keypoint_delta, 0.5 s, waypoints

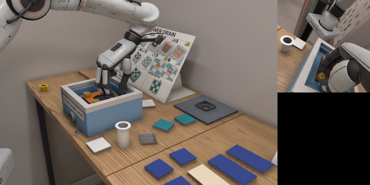R -80 395 872, -1 100 -1, -87 -1 -50, 16, tips 15 48 176, 34 84 177, 9 87 178, -14 61 79, -31 60 72. Base. Camera 492, 0 41 91, 100 -1 0

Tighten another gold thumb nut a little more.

R498487501504500502495500497t501497500i499503499m500502500r500500500l501500500 B500500499
